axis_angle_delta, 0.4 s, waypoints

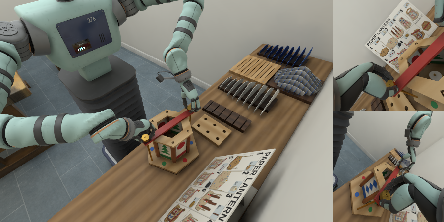R 478 -84 200, 0 2 -100, 7 100 2, 18, tips 13 24 104, 19 56 106, 3 55 105. L 501 133 202, 0 0 -100, -99 11 0, 19, tips 18 -27 104, 21 -56 105, 6 -62 105. Base. Camera 785 -234 689, -51 44 -74, 70 71 -7

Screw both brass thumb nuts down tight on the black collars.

right position: 0.1 -0.2 0.0; rotation: -0.42 -0.30 -0.86 0.5; gripper: 0.3; thumb: 0.4 2.8 -1.2; index: -0.2 -2.0 -0.8; middle: 0.1 -1.5 -0.7
left position: 0.0 0.2 0.0; rotation: 0.38 0.39 0.84 0.4; gripper: 4.5; thumb: -0.6 1.7 0.0; index: -0.1 -1.4 0.0; middle: -0.1 -0.6 0.0
base: 0.0 0.0 0.0
